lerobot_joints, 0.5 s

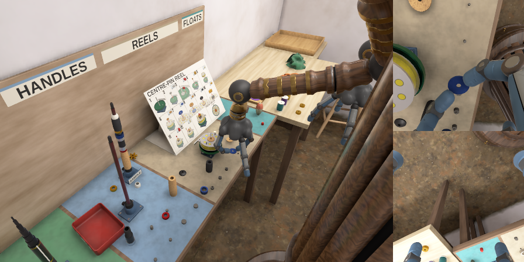R joints 37 27 -88 105 28 -104 -32, 505 6 185, 0 0 -100, 0 100 0, 195, tips 0 -110 179, 109 0 179, 0 109 179, -109 0 179. L joints -49 52 137 111 -34 -71 36, 356 389 56, 0 0 -100, 58 -82 0, 25, tips 0 23 163, 128 0 172, 0 -22 162, -131 0 170. Torso joints 566. Base. Camera -391 301 764, 74 24 -63, 31 -95 0
{"right_j1.pos": 36.8, "right_j2.pos": 27.1, "right_j3.pos": -87.9, "right_j4.pos": 104.5, "right_j5.pos": 27.8, "right_j6.pos": -103.9, "right_j7.pos": -31.9, "right_grip.pos": 100, "right_thumb_x.pos": 0.0, "right_thumb_y.pos": -109.6, "right_thumb_z.pos": 178.9, "right_index_x.pos": 109.4, "right_index_y.pos": 0.0, "right_index_z.pos": 179.0, "right_middle_x.pos": 0.0, "right_middle_y.pos": 109.4, "right_middle_z.pos": 179.0, "right_ring_x.pos": -109.4, "right_ring_y.pos": 0.0, "right_ring_z.pos": 179.0, "left_j1.pos": -48.6, "left_j2.pos": 52.1, "left_j3.pos": 137.1, "left_j4.pos": 110.8, "left_j5.pos": -34.1, "left_j6.pos": -71.1, "left_j7.pos": 36.1, "left_grip.pos": 13, "left_thumb_x.pos": 0.0, "left_thumb_y.pos": 22.6, "left_thumb_z.pos": 162.7, "left_index_x.pos": 127.6, "left_index_y.pos": -0.3, "left_index_z.pos": 171.6, "left_middle_x.pos": -0.2, "left_middle_y.pos": -22.3, "left_middle_z.pos": 162.2, "left_ring_x.pos": -130.8, "left_ring_y.pos": 0.1, "left_ring_z.pos": 169.9, "t1.pos": 565.8, "forward.pos": 0.0, "left.pos": 0.0, "turn_left.pos": 0.0}

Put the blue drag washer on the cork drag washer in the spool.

{"right_j1.pos": 36.8, "right_j2.pos": 27.1, "right_j3.pos": -87.9, "right_j4.pos": 104.6, "right_j5.pos": 27.8, "right_j6.pos": -103.9, "right_j7.pos": -31.9, "right_grip.pos": 100, "right_thumb_x.pos": 0.0, "right_thumb_y.pos": -109.6, "right_thumb_z.pos": 178.9, "right_index_x.pos": 109.4, "right_index_y.pos": 0.0, "right_index_z.pos": 179.0, "right_middle_x.pos": 0.0, "right_middle_y.pos": 109.4, "right_middle_z.pos": 179.0, "right_ring_x.pos": -109.4, "right_ring_y.pos": 0.0, "right_ring_z.pos": 179.0, "left_j1.pos": -41.4, "left_j2.pos": 48.1, "left_j3.pos": 124.1, "left_j4.pos": 114.5, "left_j5.pos": -38.4, "left_j6.pos": -83.9, "left_j7.pos": 29.6, "left_grip.pos": 5, "left_thumb_x.pos": 0.0, "left_thumb_y.pos": 20.3, "left_thumb_z.pos": 160.7, "left_index_x.pos": 124.6, "left_index_y.pos": -0.3, "left_index_z.pos": 173.1, "left_middle_x.pos": 0.1, "left_middle_y.pos": -17.7, "left_middle_z.pos": 159.6, "left_ring_x.pos": -132.1, "left_ring_y.pos": 0.1, "left_ring_z.pos": 169.2, "t1.pos": 565.5, "forward.pos": 0.0, "left.pos": 0.0, "turn_left.pos": 0.0}
